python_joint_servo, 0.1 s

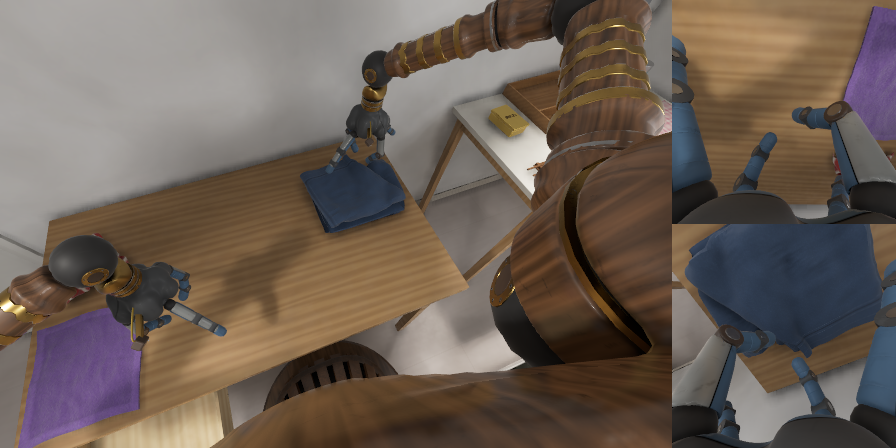R joints 47 101 -125 91 107 -54 13, 711 -350 897, -1 7 -100, 94 35 2, 42, tips 0 -30 179, 146 0 157, 0 31 178, -144 0 159. L joints 80 69 -111 142 61 -94 20, 406 279 897, 0 0 -100, -71 71 -1, 38, tips 0 29 178, 145 0 158, 0 -28 178, -143 0 161. Torso joints 367. Base. Head -21 59. Camera 100 -24 1595, 48 -18 -86, -35 -94 0
right.servo_j([0.825, 1.762, -2.175, 1.590, 1.863, -0.938, 0.235])
right.gripper.move(0.042)
right.move_thumb(0.000, -0.030, 0.179)
right.move_index(0.146, 0.000, 0.157)
right.move_middle(0.000, 0.031, 0.178)
right.move_ring(-0.144, 0.000, 0.159)
left.servo_j([1.393, 1.197, -1.932, 2.474, 1.059, -1.647, 0.346])
left.gripper.move(0.038)
left.move_thumb(0.000, 0.029, 0.178)
left.move_index(0.145, 0.000, 0.158)
left.move_middle(0.000, -0.028, 0.178)
left.move_ring(-0.143, 0.000, 0.161)
torso.move(0.367)
base.move(0.000, 0.000, 0.000)
head.move(-0.362, 1.033)

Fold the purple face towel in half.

right.servo_j([0.799, 1.805, -2.193, 1.682, 1.845, -0.906, 0.358])
right.move_index(0.145, 0.000, 0.158)
right.move_ring(-0.147, 0.000, 0.157)
left.servo_j([1.497, 1.218, -1.934, 2.460, 1.070, -1.623, 0.327])
left.gripper.move(0.042)
left.move_thumb(0.000, 0.031, 0.179)
left.move_index(0.146, 0.000, 0.157)
left.move_middle(0.000, -0.031, 0.179)
left.move_ring(-0.148, 0.000, 0.157)
